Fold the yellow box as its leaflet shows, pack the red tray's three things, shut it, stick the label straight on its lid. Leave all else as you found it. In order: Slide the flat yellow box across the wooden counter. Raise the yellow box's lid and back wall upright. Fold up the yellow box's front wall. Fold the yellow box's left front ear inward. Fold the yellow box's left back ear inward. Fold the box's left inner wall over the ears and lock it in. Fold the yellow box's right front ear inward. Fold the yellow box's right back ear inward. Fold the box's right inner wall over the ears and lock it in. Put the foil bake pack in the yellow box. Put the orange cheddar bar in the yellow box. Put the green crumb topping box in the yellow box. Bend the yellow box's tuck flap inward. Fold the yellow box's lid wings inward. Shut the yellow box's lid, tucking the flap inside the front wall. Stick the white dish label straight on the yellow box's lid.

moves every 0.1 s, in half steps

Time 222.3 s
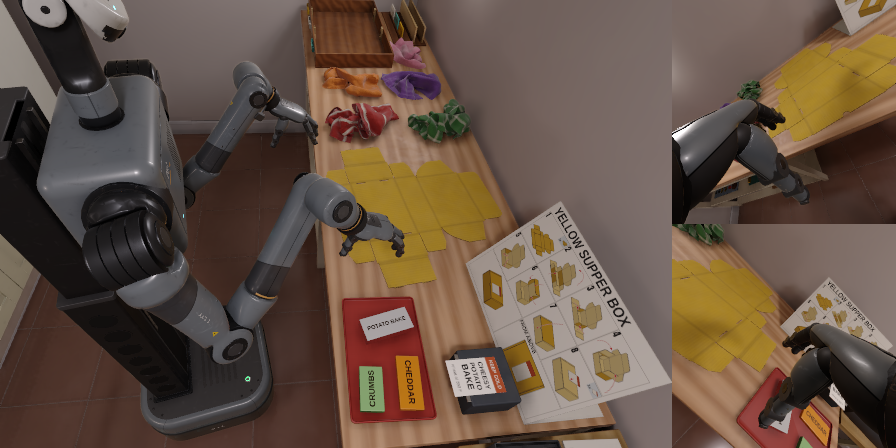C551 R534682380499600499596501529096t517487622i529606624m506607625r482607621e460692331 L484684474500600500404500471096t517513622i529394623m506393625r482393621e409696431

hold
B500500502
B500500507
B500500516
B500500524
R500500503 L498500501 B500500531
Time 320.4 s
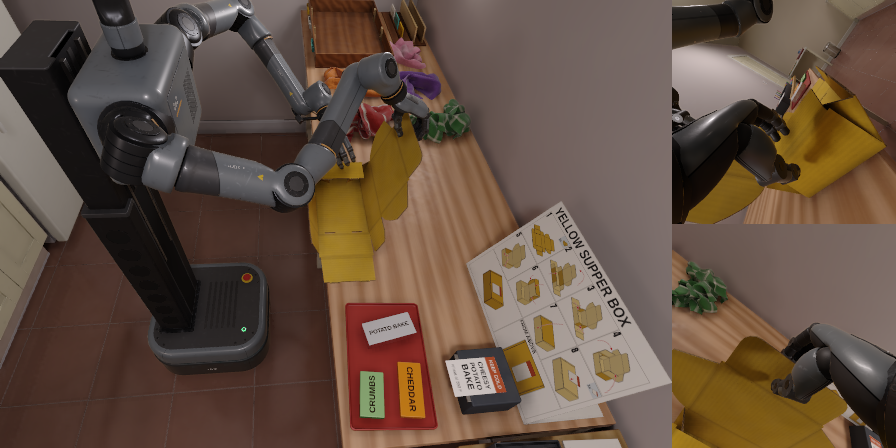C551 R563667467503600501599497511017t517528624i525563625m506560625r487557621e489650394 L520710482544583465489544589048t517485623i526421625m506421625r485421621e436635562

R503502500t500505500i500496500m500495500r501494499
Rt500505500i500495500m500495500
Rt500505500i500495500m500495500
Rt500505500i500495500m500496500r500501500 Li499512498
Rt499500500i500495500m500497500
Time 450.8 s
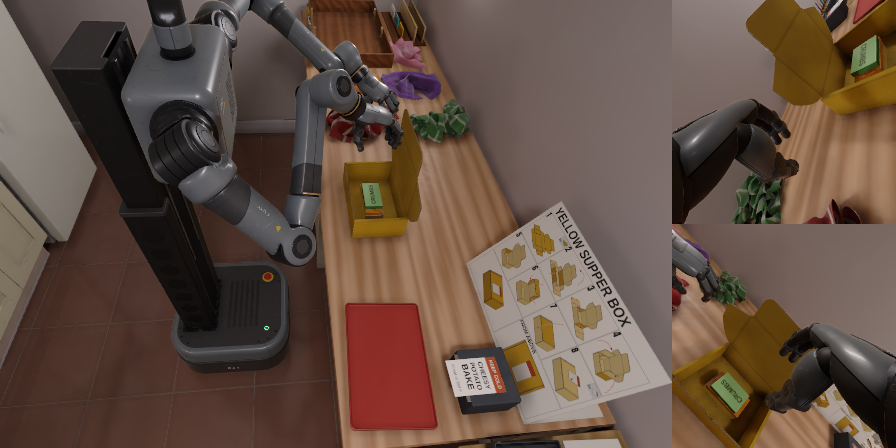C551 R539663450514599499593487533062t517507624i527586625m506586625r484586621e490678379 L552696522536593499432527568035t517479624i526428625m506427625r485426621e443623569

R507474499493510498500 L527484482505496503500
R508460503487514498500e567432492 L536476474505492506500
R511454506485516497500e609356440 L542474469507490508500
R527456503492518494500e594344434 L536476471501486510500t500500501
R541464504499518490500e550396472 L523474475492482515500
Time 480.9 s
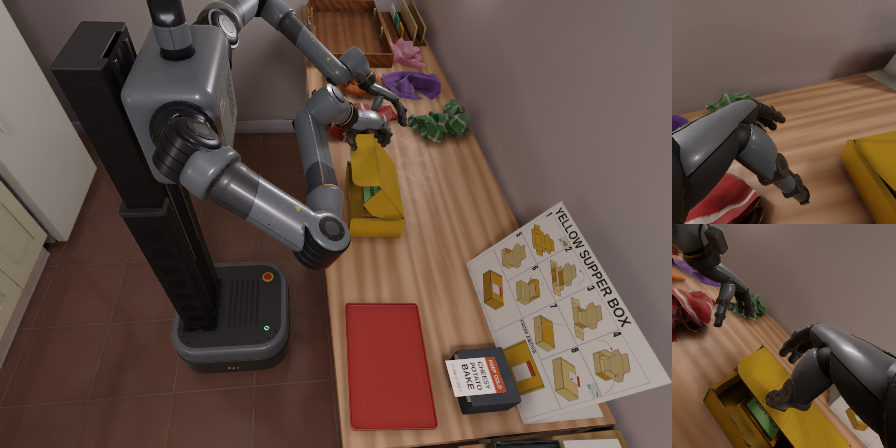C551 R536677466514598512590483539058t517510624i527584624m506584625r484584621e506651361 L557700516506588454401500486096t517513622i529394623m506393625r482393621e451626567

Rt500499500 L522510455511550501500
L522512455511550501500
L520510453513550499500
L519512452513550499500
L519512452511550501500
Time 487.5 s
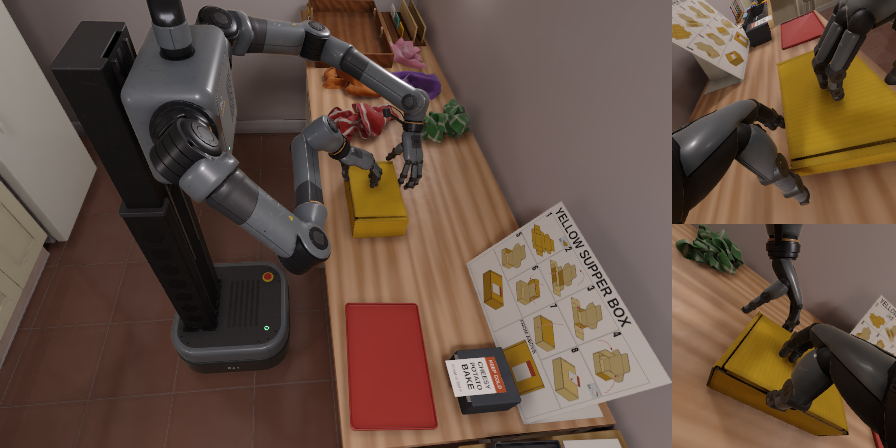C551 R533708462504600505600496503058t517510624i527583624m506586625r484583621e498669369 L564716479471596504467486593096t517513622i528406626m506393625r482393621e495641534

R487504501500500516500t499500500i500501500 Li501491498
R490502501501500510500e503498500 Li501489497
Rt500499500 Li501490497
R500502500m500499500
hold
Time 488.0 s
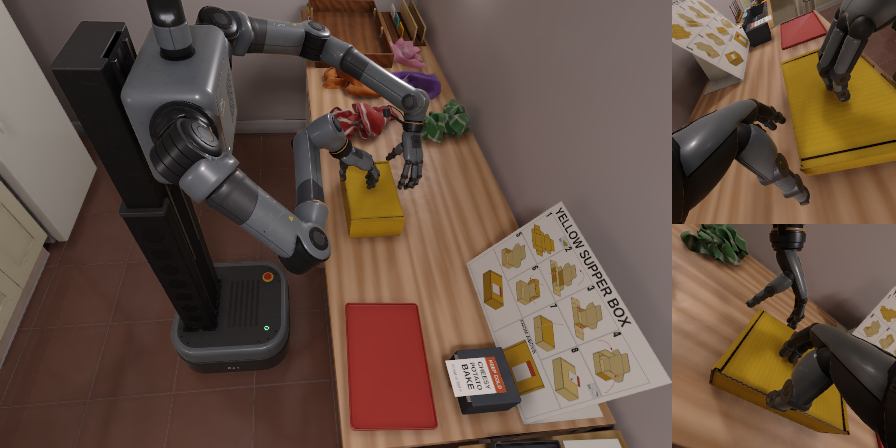C551 R531709462497600505600503503058t517510624i527584624m506584624r484584621e498669369 L564716479471596504467486593096t517513622i529395623m506393625r482393621e495641534

R502496499t500503500i500497500m500497500r500497500 L501494504i500499500
R505468488502498499500t500509500i499491500m500492500r501491500 L507466520499498498500e499476514
R510440472503494497500t500503500i500496500m500495500r501494500 L509438535500494497500
R518446447505488496500t500508500i500496500m500498500r501494500 L497438537498486494500
R524466424508484493500t500501500m500499500r500499500 L481456527495480491500
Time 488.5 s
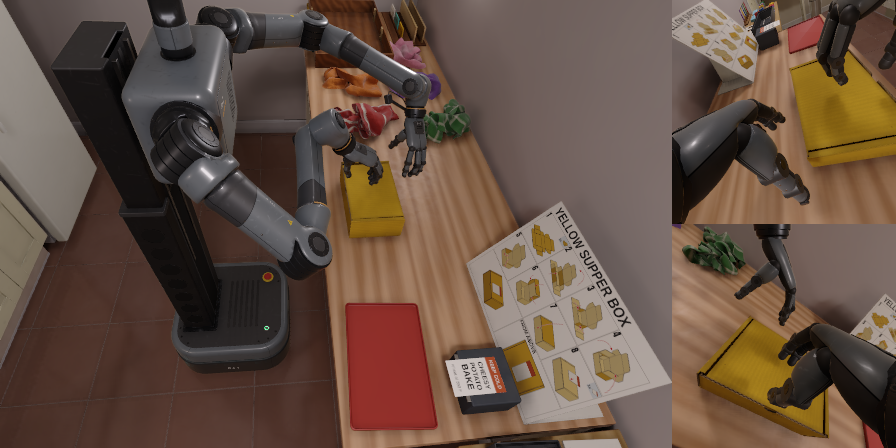C551 R534700456498600507600501508047t517515624i526578624m506578624r485577621e497665361 L565707485473596502462488592096t517513622i529394623m506393625r482393621e492635540

R529482408509480492500t500504500i500495500m500495500r500495500e460458384 L469472519495472488500
R533488400509478492500t500504500m500495500 L461480513497468487500
R534490399511478491500i500496500m500495500 L457484511495466485500
R534492399511478491500t501508499i500496500m500498500 L454486511494466487500
R535492400511478491500t501518496i499491498m500495499 L455486510494468487500
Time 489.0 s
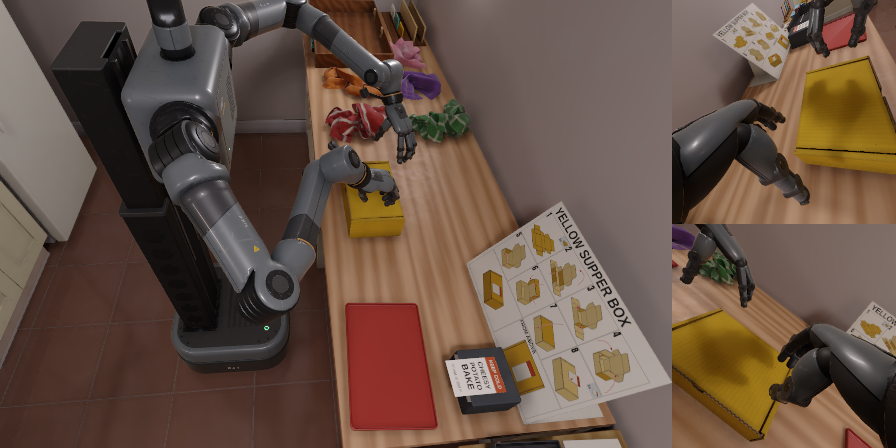C551 R542696433503599516596493525036t517520624i526573624m506573624r485573621e482651331 L556701489485599493438496578096t517513622i529394623m506393625r482393621e475627557

R534494399511478491500t500502500i500499500m500499500e434408427 L457488511494466487500
R533494400511480491500t499495501i500502501e440406443 L455486510493466485500
R531496399512482492500e443416459 L455488510494468487500
R526500396514488488500e443432470 L453488509494466487500
R522504397515494487500 L454488508494466487500
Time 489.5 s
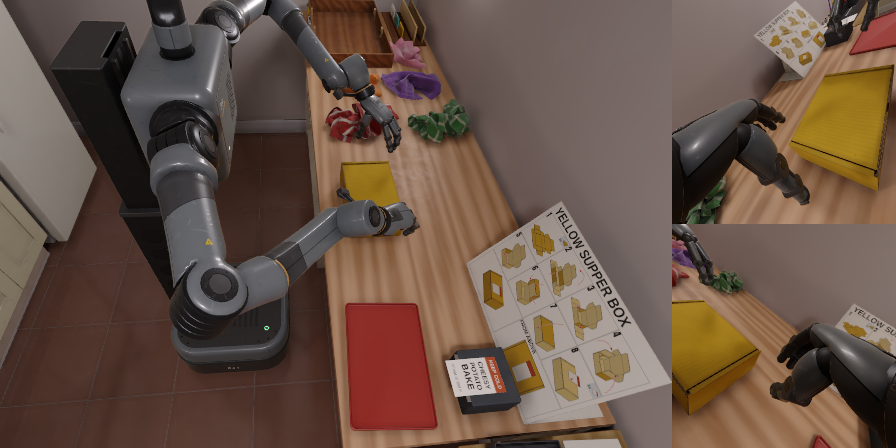C551 R551695402509596528588479542033t516522624i526572625m506572624r485572621e465629317 L544697492504599485415511552096t517513622i529394623m506393625r482393621e456623566

R516510396516496488500 L455488510495466485500
R515512395518498487500 L461490510495468485500
R515512395517500486500 L477494507496480493500
R515514395517500486500 L494498502
R516514393518500487500 L504500502500498500500
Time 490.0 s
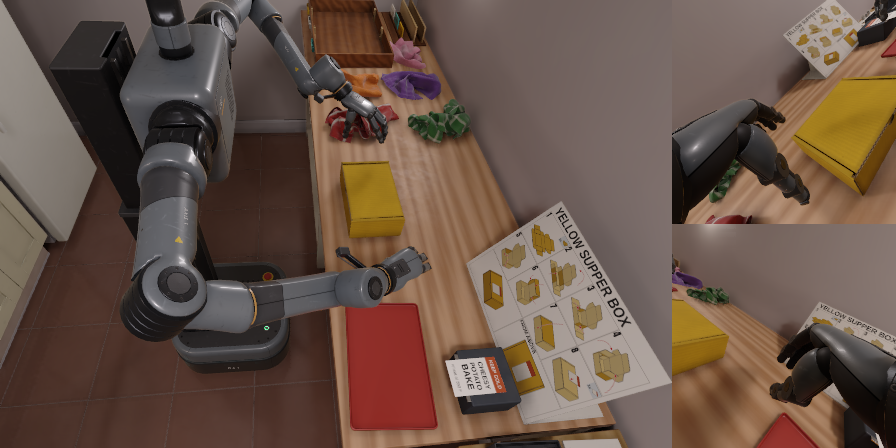C551 R555697374520588542584462539034t516522624i526572625m506572624r485572621e453625314 L536694493516597483407521532096t517513622i529394623m506393625r482393621e444626569

R517514395518500487500
R516514396515500487500 L501502502
R514514398515502487500
R514514406514504485500
R514516416510508484500
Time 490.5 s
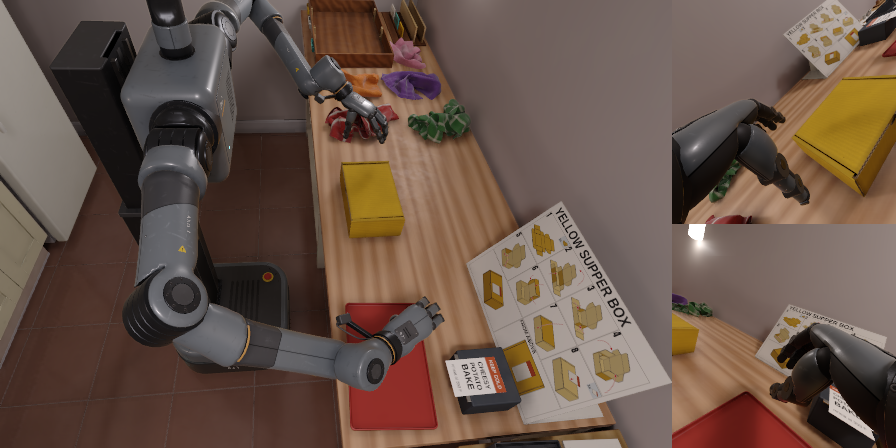C551 R559700346532578554578446531034t516522624i526572625m506572624r485572621e453631315 L536694493516597483407521531096t517513622i529394623m506393625r482393621e444626569

R515518434501514483500
R515518453496522483500
R515518463491528481500
R514520467490530479500
R515522468487530479500
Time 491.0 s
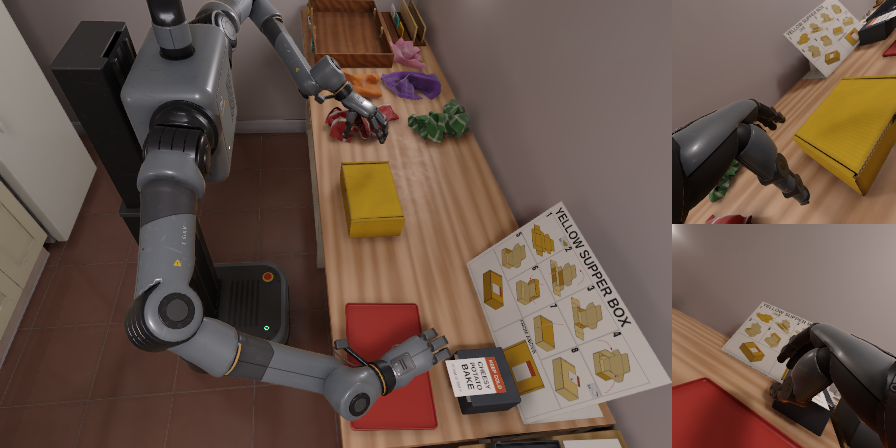C551 R564705332555572543572433519034t516522624i526572625m506572624r485572621e447643316 L536694493516597483407521531096t517513622i529394623m506393625r482393621e444626569

R517524467487530479500
R517522467487530479500
R514522467489530481500
R515522468489530481500
R515522471489528481500
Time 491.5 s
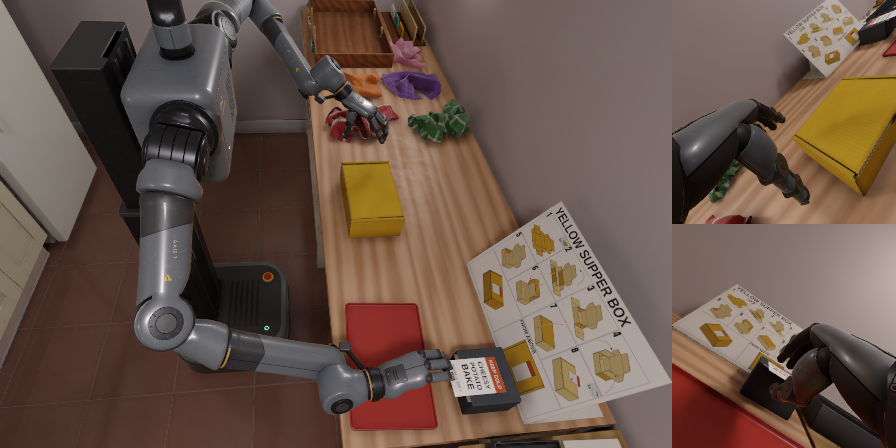C551 R569711322576563517562422509034t516522624i526572625m506572624r485572621e440664325 L536694493516597483407521531096t517513622i529394623m506393625r482393621e444626569

R508514482494518487500
R503506495
hold
hold
hold
hold
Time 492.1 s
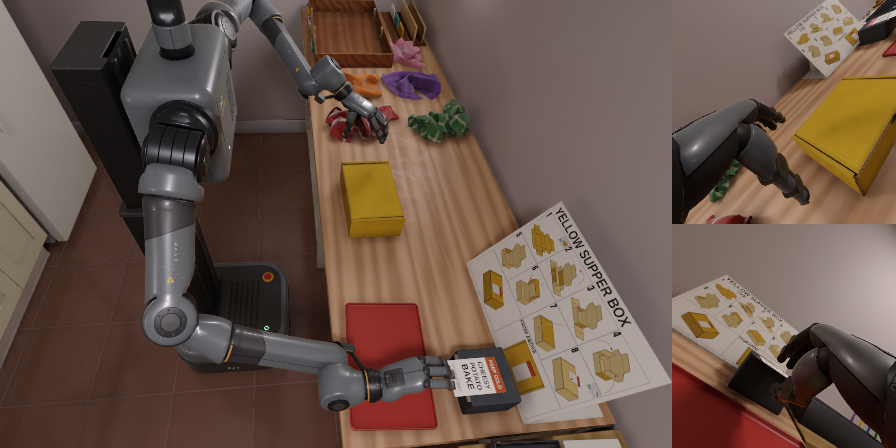C551 R570712319581558509558419506034t516522624i526572625m506572624r485572621e440670330 L536694493516597483407521531096t517513622i529394623m506393625r482393621e444626569

Re502488490
Re507474478
Re510464472
Re516458473
R501498502e522454473
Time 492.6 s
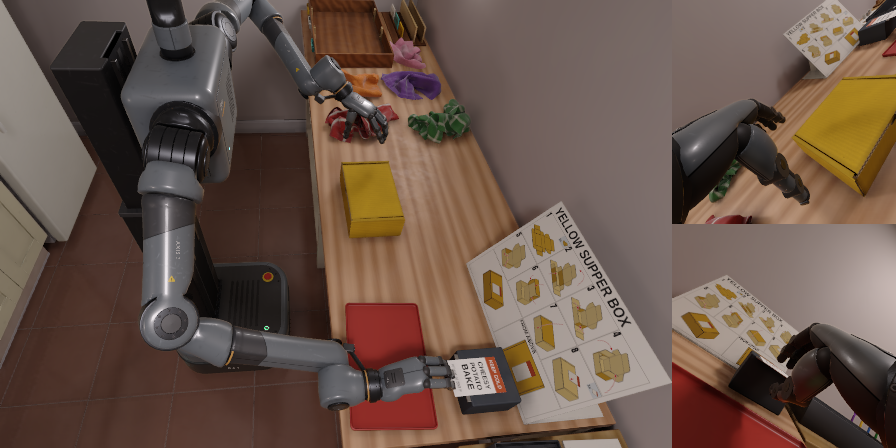C551 R570712319581558509558419506034t516522624i526572625m506572624r485572621e442663324 L536694493516597483407521531096t517513622i529394623m506393625r482393621e444626569

Re523452475
Re527452476
Re528454481
hold
hold
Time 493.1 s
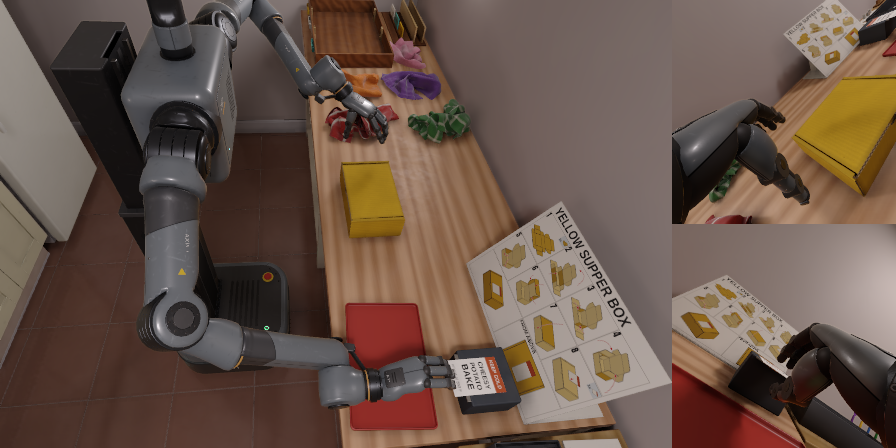C551 R570712319581558509558419506034t516522624i526572625m506572624r485572621e448652319 L536694493516597483407521531096t517513622i529394623m506393625r482393621e444626569

hold
R514500501
R527500503
R531500505
R528500505
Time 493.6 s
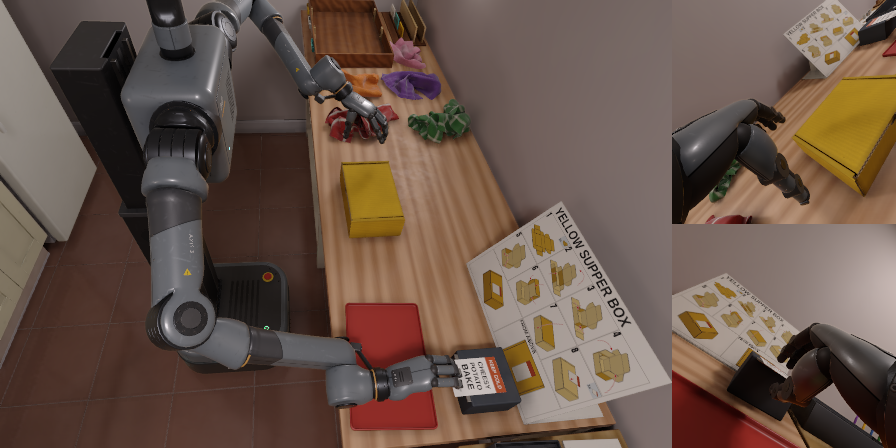C551 R574712320581558509558419506034t516522624i526572625m506572624r485572621e451654320 L536694493516597483407521531096t517513622i529394623m506393625r482393621e444626569

R524498503
R520500501
R518500503
R518500503
R513500502
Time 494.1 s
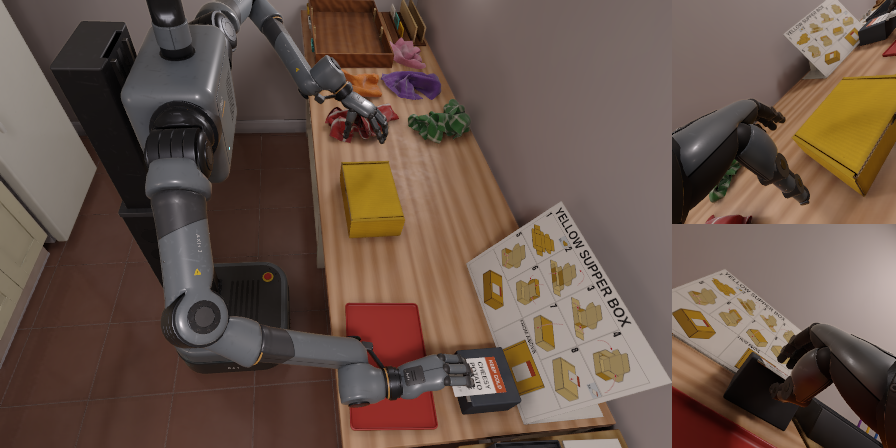C551 R581712320581559509558419506034t516522624i526572625m506572624r485572621e455656322 L536694493516597483407521531096t517513622i529394623m506393625r482393621e444626569

hold
hold
hold
hold
Rt500504500i500496500m500498501r500498500
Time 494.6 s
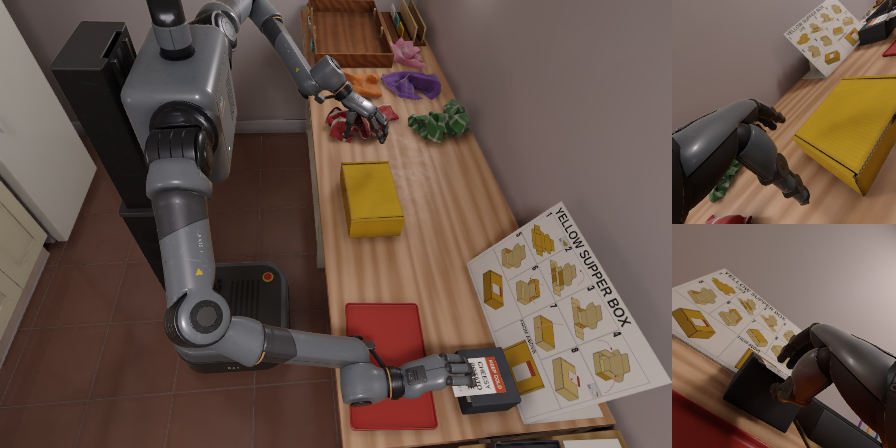C551 R581712320581558509558419506034t516522624i526572625m506572624r485572621e456657323 L536694493516597483407521531096t517513622i529394623m506393625r482393621e444626569

Rt500506500i499493500m500496501r500496500
Rm500495500r500496500
Rt500505500i499493500m500494500r500496500
Rt500504500i499493500m500494500r500496500
Rt500504500i499493500m500494500r500496500
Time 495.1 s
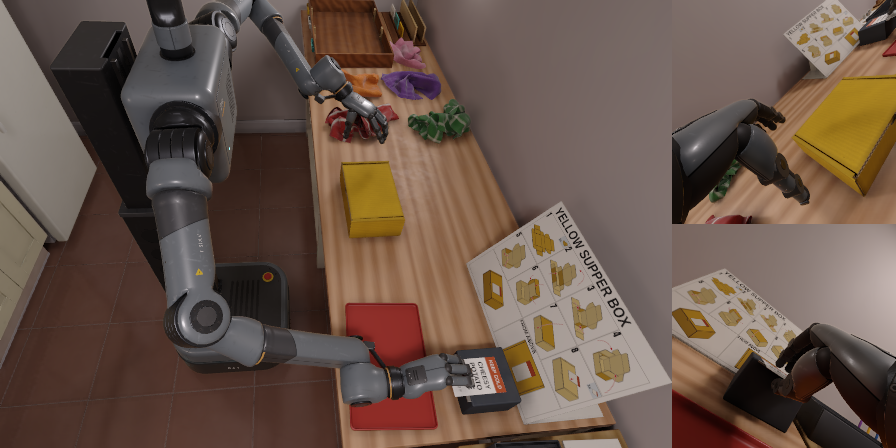C551 R581712320581558509558419506017t517529624i525561625m506564625r486566621e456657323 L536694493516597483407521531096t517513622i529394623m506393625r482393621e444626569

Rt500504500i499493500m500494500r500496500
Rt500505500i499493499m500494499r500496500
Rt500505500i499493499m500494499r500496500
Rt500505500m500494500r500496500
Rt500503500i500499500m500495500r500496500
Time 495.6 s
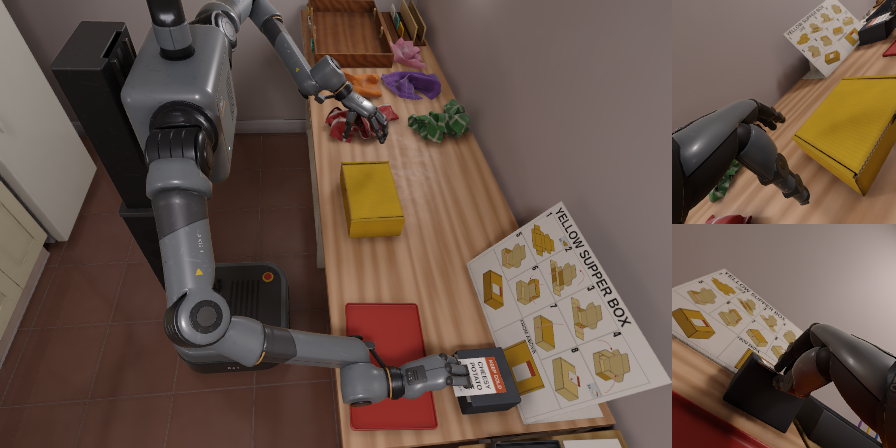C551 R581712320581558509558419506003t516535624i524554625m506555625r486560621e456657323 L536694493516597483407521531096t517513622i529394623m506393625r482393621e444626569

Rt500500499m500495500r500496500
Rt501505498i500495498m500500499r501492500
Rt501510497i499492497m500499498r501490500
Rt502514496i499490497m500498498
Rm500496498
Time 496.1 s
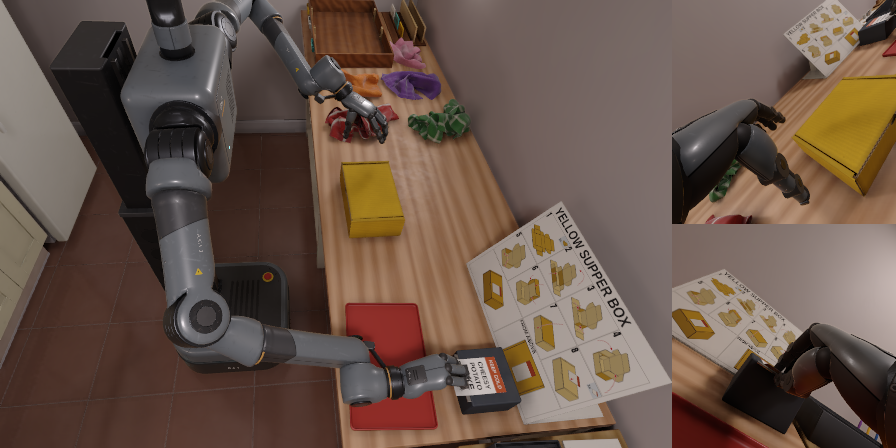C551 R581712320581558509558419506000t517538623i524553625m506554624r487552622e456657323 L536694493516597483407521531096t517513622i529394623m506393625r482393621e444626569

Ri499490496
Rt501510497r500496498
hold
Rm500498499
hold
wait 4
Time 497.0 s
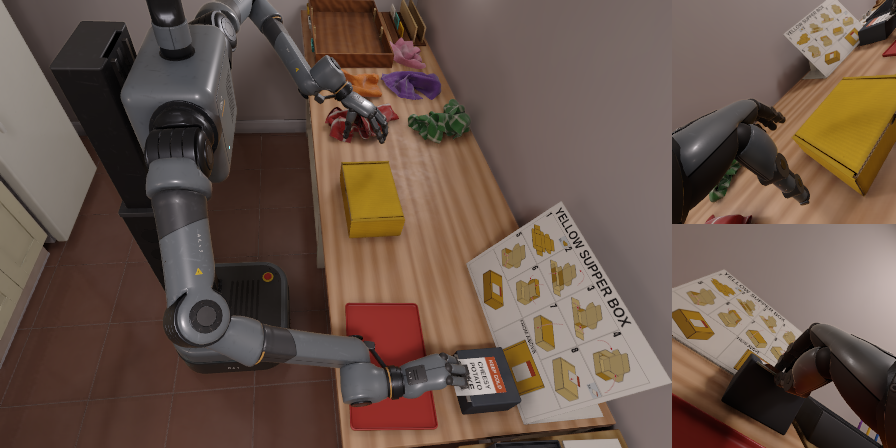C551 R581712320581558509558418506000t517538623i524553625m506554624r487552621e456657323 L536694493516597483407521531096t517513622i529394623m506393625r482393621e444626569

R499494498
R499482498e494482490
R496474498e491476487
R496468498
R496460498
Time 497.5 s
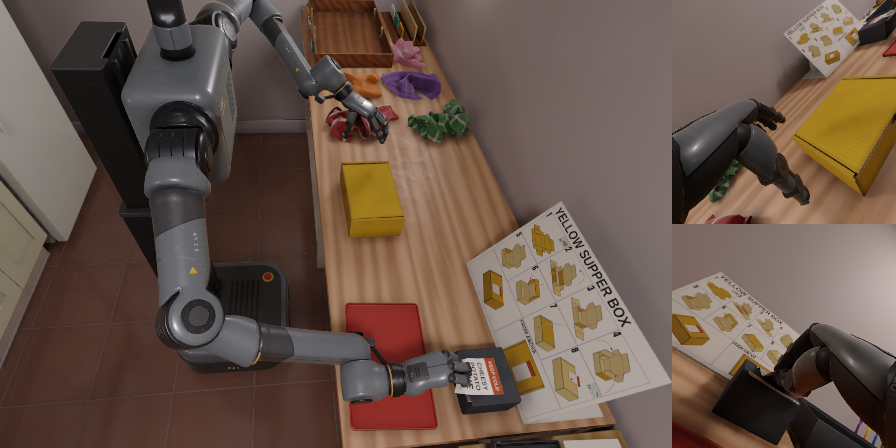C551 R581706320581559509558419506000t516540622i524551624m506553624r487549620e454653320 L536694493516597483407521531096t517513622i529394623m506393625r482393621e444627569

R500452500t502506498i499494497m500498499
R500450500t502504499i500495499m500499500r500501500
R501446502
R500444500
R500444503i500495498e492462488
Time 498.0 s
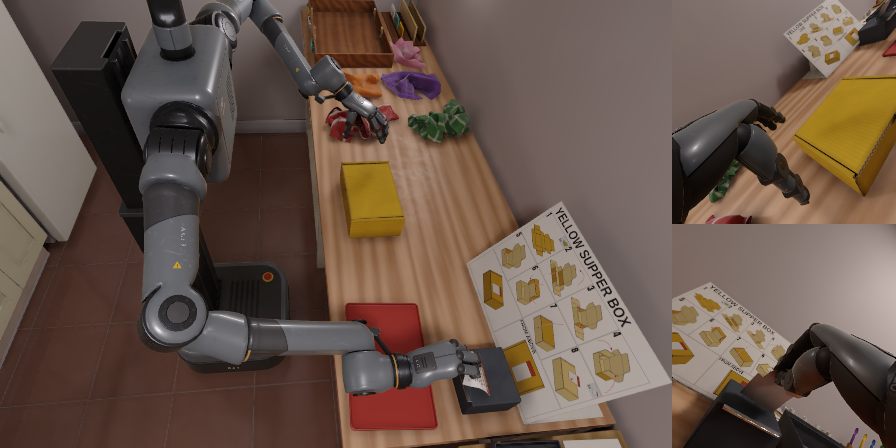C551 R581691320581559509558419506000t516539623i524550625m506553624r487549620e450644317 L536694493516597483407521531096t517513622i529394623m506393625r482393621e444626569

R496454517e491462489
R489464536
R480476562500500497500
R473486585502500496500
R468492597
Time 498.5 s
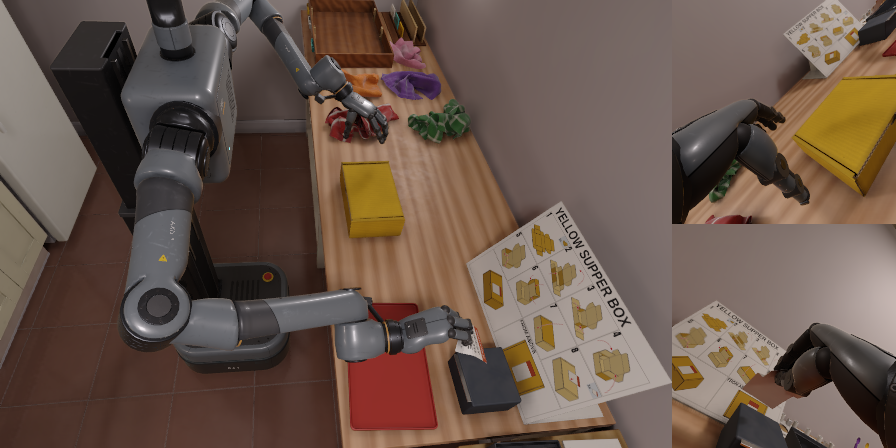C551 R576684336582557509557418505000t516539623i524550625m506553624r487550620e446637315 L536694493516597483407521531096t517513622i529394623m506393625r482393621e444626569

R469494598503500497500t502507498i500494498m500498499
R467498600503500497500t502509497i499493497m500497499
R467498600502500496500t502510497i499492497
R466496601502498496500
R466496601503498497500
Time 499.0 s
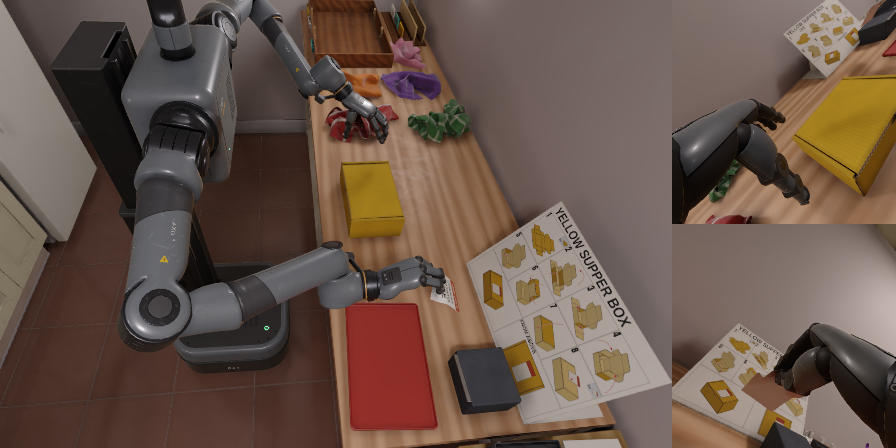C551 R567683364583554510554416504000t516540623i524550625m506552624r487550620e446638315 L536694493516597483407521531096t517513622i529394623m506393625r482393621e444626569

R467496600503500497500
R467496600503500497500t502508497i499493497
R467496600502498496500t502509497
R467498600502498496500t502510497i499492497
R467498600t502506498i500495498m500498499
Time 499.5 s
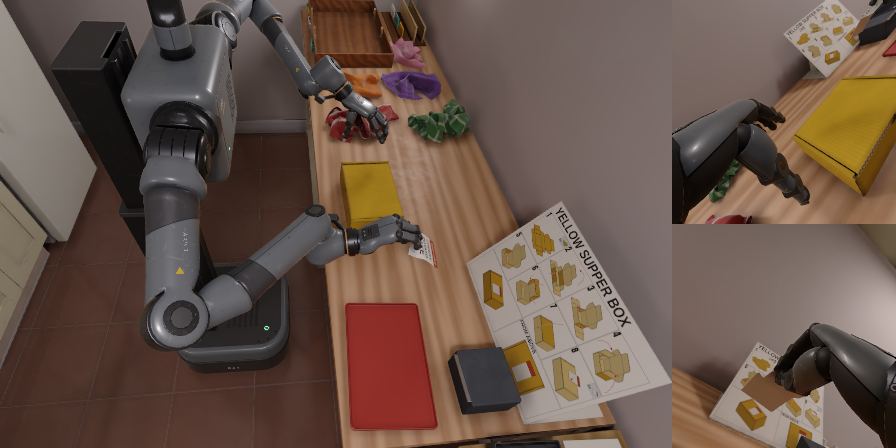C551 R559682392585551511551414502000t516540623i524550625m506552624r487550620e449651319 L536694493516597483407521531096t517513622i529394623m506393625r482393621e444626569

R467496600503498497500
R467496600503498497500
R467496600503500497500
R467496600503500497500
R467496600502498496500
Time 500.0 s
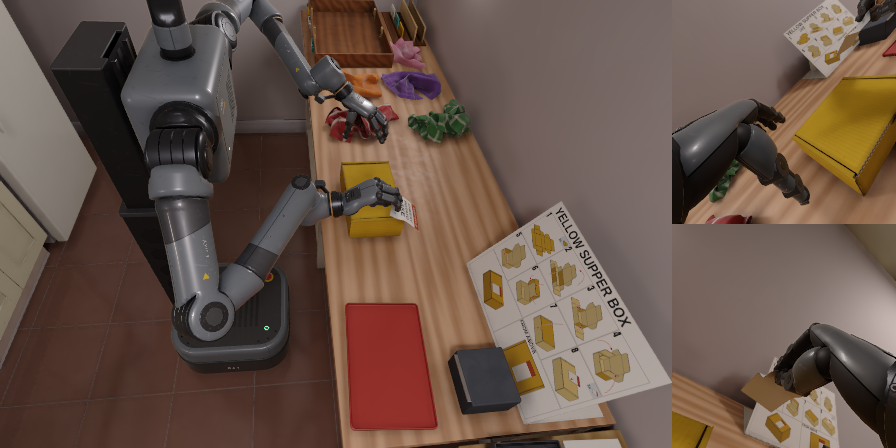C551 R550681419586549512549413500000t516539623i524550625m506552624r487550620e454670331 L536694493516597483407521531096t517513622i529394623m506393625r482393621e444626569

R465498600502498496500
R465500600
R465506597503500497500
R462512597502500496500
R459522594500500494500
